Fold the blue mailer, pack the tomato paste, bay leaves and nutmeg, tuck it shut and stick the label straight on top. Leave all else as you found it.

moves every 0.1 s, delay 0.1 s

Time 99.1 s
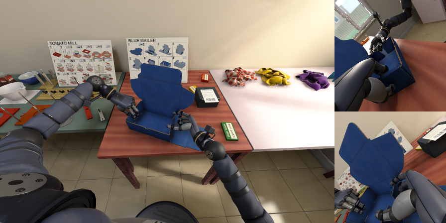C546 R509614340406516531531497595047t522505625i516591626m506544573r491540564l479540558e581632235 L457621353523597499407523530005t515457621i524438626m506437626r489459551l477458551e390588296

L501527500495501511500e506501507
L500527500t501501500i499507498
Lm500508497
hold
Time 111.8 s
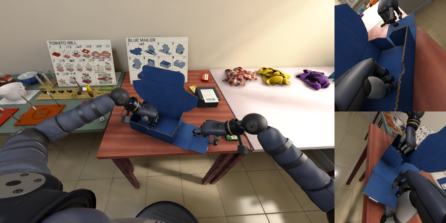C546 R544628322484598508410483540027t516517608i516575608m506543574r490540566l479539560e618602248 L483628343501600501402501480000t515451622i522452624m505454623r490457556l478458551e393590297

R493485504505499512500t501504498
R491485505505500512500t501504498
R489487506503500508500t501504498
R487489506
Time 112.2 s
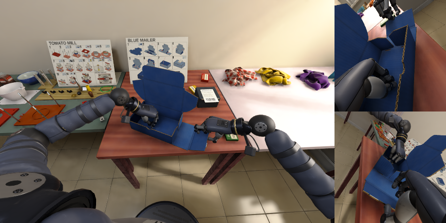C546 R542621323468594515414465538025t517519606i516575608m506543574r490540566l479539560e618604245 L482628343501600501402501480000t515451622i522452624m505454623r490457556l478458551e393590297

R485491507
R484494507
R482499509t501500500
R481505510t501499501
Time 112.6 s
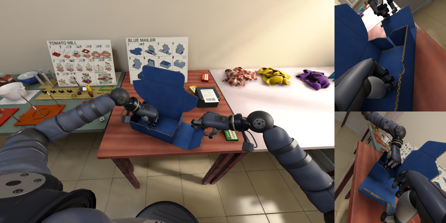C546 R537615325466593516415463537022t517522604i516575608m506543574r490540566l479539560e615604250 L483628343501600501402501480000t515451622i522452624m505454623r490457556l478458551e393590297

R481508510499500499500t501498502e491502513
R481509510498500498500t501496503
R483510509498500498500t501493503
R486510508t500491503
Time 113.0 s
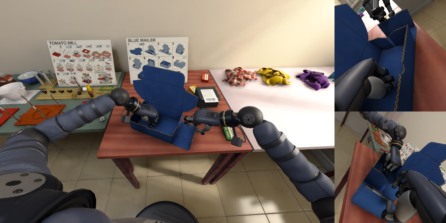C546 R530615329467593515414464537018t517526604i516575608m506543574r490540566l479539560e612604256 L483628344501600501402501480000t515451622i522452624m505454623r490457556l478458551e393590297

R491502506500500500500t499495502
R497501503
hold
Rt501501500
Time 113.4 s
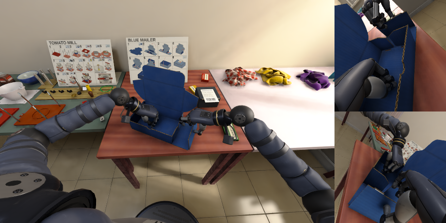C547 R526617330469594514414466538028t517516607i516575608m506543574r490540566l479539560e610605258 L483628343501600501402501480000t515451622i522452624m505454623r490457556l478458551e393590297

hold
R500497502t501502499
R501484501t501502499
R506472496502501499500t501502499
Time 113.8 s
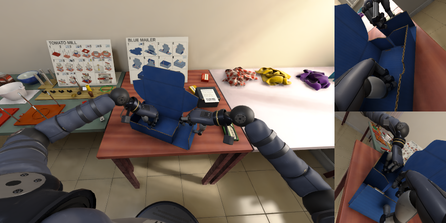C547 R527615330469594514414466538027t518517607i516575608m506543574r490540566l479539560e610603259 L483628343501600501402501480000t515451622i522452624m505454623r490457556l478458551e393590297

R517469486506502497500t501502499
R527473476510504495500
R532480471512505494500t498501500
R531486471512505494500
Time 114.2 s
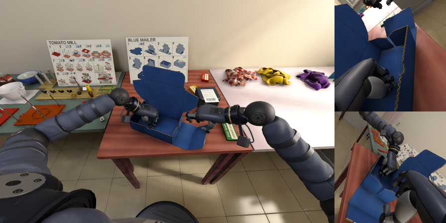C547 R534603323473593524414466538025t519519606i516575608m506543574r490540566l479539560e618599253 L483628343501600501402501480000t515451622i522452624m505454623r490457556l478458551e393590297

R526490475511504495500
R519493482508503497500
R509497493
R502501500500500499500
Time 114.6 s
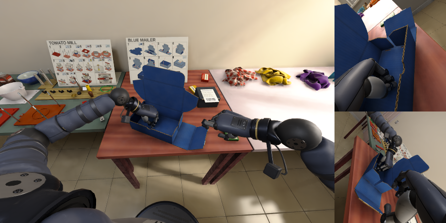C546 R546598312482589541414465537025t517519606i516575608m506543574r490540566l479539560e629593236 L483628343501600501402501480000t515451622i522452624m505454623r490457556l478458551e393590297

hold
hold
R500501503
hold
R500501504
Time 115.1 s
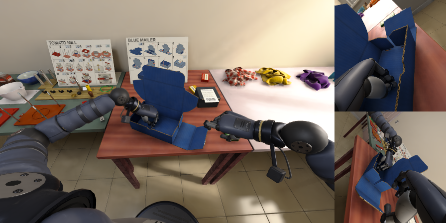C547 R546598312483589542414466537025t517519606i516575608m506543574r490540566l479539560e629593235 L483628343501600501402501480000t515451622i522452624m505454623r490457556l478458551e393590297

R500502505
hold
R500501503
hold
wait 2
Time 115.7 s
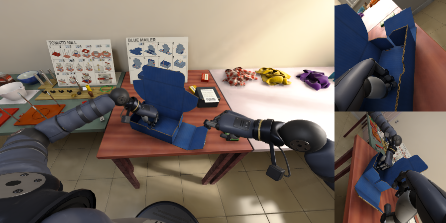C547 R547598313483589541414466537025t517519606i516575608m506543574r490540566l479539560e629593235 L483628343501600501402501480000t515451622i522452624m505454623r490457556l478458551e393590297

Rt500498505i500504507m500500506
Rt503490513i501514515m499504523
Rt500479517i503524516m498527544
Rt499473512i505525509m499551544
Ri505512502m499558526
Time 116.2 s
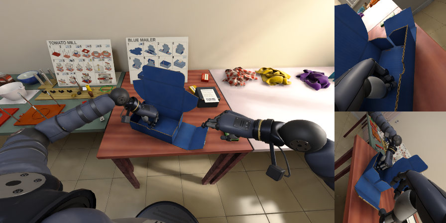C547 R547598313483589541414466537056t518504622i518596624m504556610r490540566l479539560e629593235 L483628343501600501402501480000t515451622i522452624m505454623r490457556l478458551e393590297

Rt498488499i505504500m502533507
Ri503502500m502518499 Lt504475485i498511495m499510494
Lt503476485i499511495
Lt503475485
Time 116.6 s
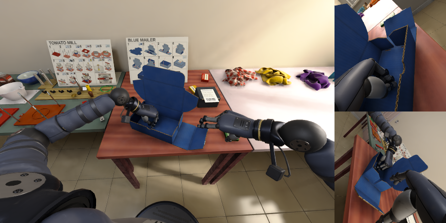C547 R547598313483589541414466537096t515488623i523605624m506603625r490540566l479539560e629593235 L483628343501600501402501480000t516451622i522452624m506454623r490457556l478458551e393589297

Lt501479488i497508496m498508495
Lt500482490i496504498m498507496
R500501501t500504501i500496501m500495500 Lt499484493i496503499m498505497r500500501l500500501
R501504501t500512501i500488501m500488500 Lt502474486i495509496m497510494
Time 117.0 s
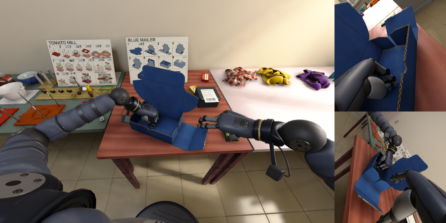C547 R547598313483589541414466537096t515488623i523605624m506606625r490540566l479539560e629593235 L483628344501600501402501480000t516451622i524454623m506454623r490457556l478458551e393590297

R501508501t500514501i500487501m500487500 Li496510495m499510494r500499500
R501509501500501500500t500513500i500489500m500488500 Lt503477487i496509495m499509494r500500499l501500500
R502509500t500512500i500490500m500488500 Lt501482491i496505498m499507496
R502509500t500513500i500489500m500488500 Lt502479489i496507497m499508495r500501500
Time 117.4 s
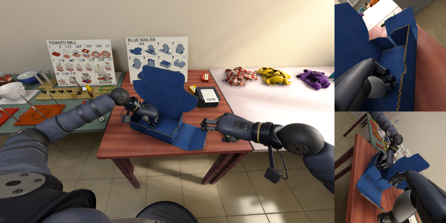C547 R547601312483589542414466538072t515503624i523590626m506591625r490540566l479539560e629594233 L483628343501600501402501480000t516450622i524454623m506454623r490457557l478458552e393590297

R501509501t500514500i500490500m500488500 Lt503476486i496510495m499510494
R500509502500500501500t500512500i500489500m500488500 Lt503478488i497509496m499509495
R500509502t500510500i500488500m500488500 Lt504475486i497511495m500510494r500499499
R500509502t500501500i500496500m500496500 Li498511494
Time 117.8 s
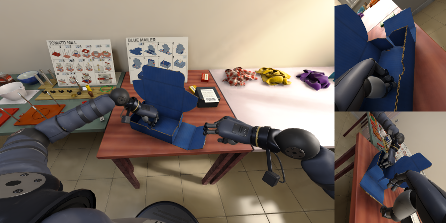C547 R548604312482589542414465538042t515519624i523577626m506576625r490540566l479539560e629594231 L483628344501600501402501480000t515450622i522454623m505454622r490458557l478458552e393590297

R500509501500500501500t500507499i500496499m500496499r500500499l500500499 Lt504478488i497508496
R500509501t500501500i500496500m500497500r499500500l500501500 Lt503481489i496504497m500508495
R499509501500500501500t500503500l500501500 Lt503479488i496506497m500509494
R499508502t500504500i500497500m500498500 Lt504477487i496507497m500510494
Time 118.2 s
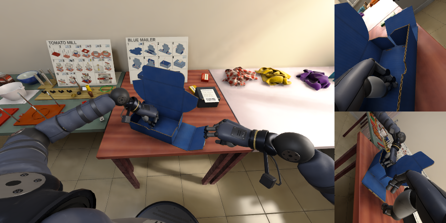C547 R548608311481589542415464538031t515523624i523570625m506570625r490540566l479539559e629595228 L483628343501600501402501480000t515448621i523455622m505454622r490457556l478458551e393590297

R499509502501500501500t501518496i499492498m500492498r500501498l500500498 Lt504478487i497509496
R499509502t500503500i500498500m500498500r501500500l500499500
R499509502500500501500t500496501i501501500m500501501 Li496507496l500500499
R499509502500500501500t499491502i501504501r500500501 Li496506497
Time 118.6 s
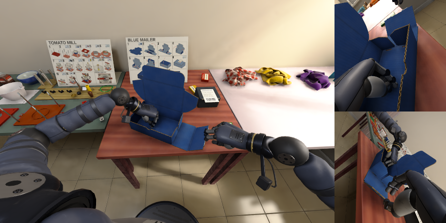C547 R547612312480588543415462537017t516532623i523565625m506565624r490540565l478539559e628597226 L483628344501600501402501480000t516445620i524457622m505459620r490457556l478458551e393590297

R498508501500500501500
R499505501
Li497507497
Lt503484491i498506498m499503499r500499499l500499499
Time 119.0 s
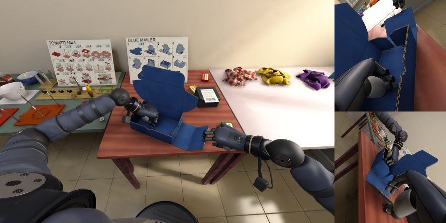C547 R547614312479587544416461537027t515525624i524568626m506568625r490540566l478539559e628598225 L483628343501600501402501480000t515445620i523456622m505459619r490457556l478458551e393590297

Lt501492495i500503500m500500501r500499498
Lt499499499i501499502m500495503l500499498
Lt497508502i502494503m500490505l500499499
R499500501 Lm499490506r500501502l501501502
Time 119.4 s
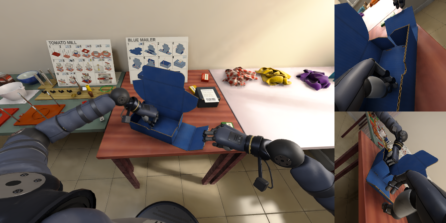C547 R547614312479588543416461537027t515525624i524568626m506568625r490540566l478539559e628598225 L483628344501600501402501480000t515447620i523457623m505460619r490456554l478457549e393590297

Lt497507501i503493502r500502505l501502505
R499501501 Lt497505501i504494502r500502506
Lm498490507l501501503
Lt496505501
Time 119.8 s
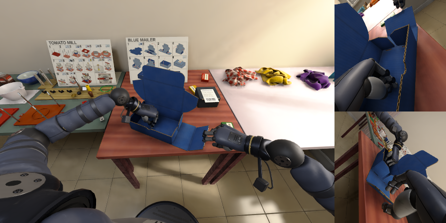C547 R547614311479588543416461537027t515525624i524568626m506568625r490540566l478539559e628598225 L483628344501600501402501480000t515448619i524456623m505460619r490458560l478459554e393590297

Lt496506501i504493503
R497502502501500502500 Lm497490506l500500501
R492506503502500504500 Lt495506501i505493503
R489509504502500505500 Lm497489507
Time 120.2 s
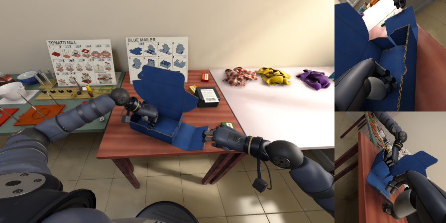C547 R546615312477587544416459537027t515525624i524568626m506568625r490540566l478539559e628598224 L483628344501600501402501480000t514448619i524457623m505461619r490458560l479459555e393590297

R489510505501500504500
R490511505501500503500 Lt495506501m496489507
R490510505501500502500 Lt494506501i506492503
R493508504
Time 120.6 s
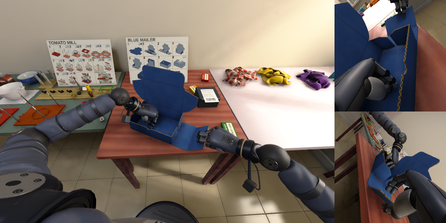C547 R541619313472584546419453536027t515525624i524568626m506568625r490540566l478539559e625603224 L483628344501600501402501480000t514448618i524457623m505461619r490458560l478459555e393590297

R497504503500500501500
hold
Lm495488508
hold
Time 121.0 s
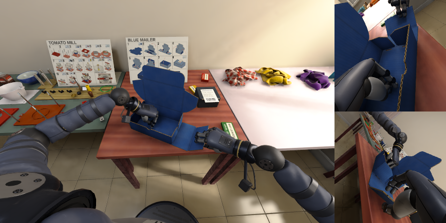C547 R540620314471584547420452536027t515525624i524568626m506568625r490540566l478539559e623604225 L483628344501600501402501480000t514449618i524457623m505462619r490458560l478459555e393590297

Rt500506500i500494500m500495500
hold
Ri500494500m500494500
Rt500504500i500494500m500494500 Lm494488508
Rt500504500i500494500m500494500
